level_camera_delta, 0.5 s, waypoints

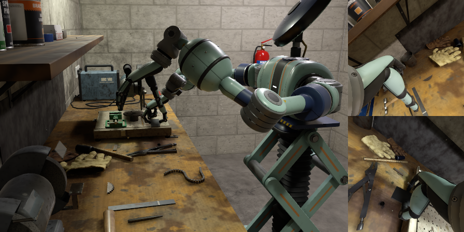R -87 432 1471, -1 100 0, -100 -1 -10, 22, tips 17 21 107, 18 71 108, 6 45 63, -10 43 57. L -100 228 978, 0 100 0, 99 0 15, 96, tips 15 12 123, 21 -106 124, 4 -106 125, -13 -107 122. Camera 1380, 0 26 97, 100 0 0

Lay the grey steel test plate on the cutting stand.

R505496617500475499485t501514495i502486494m500500500r500500500 L500500500500500500500
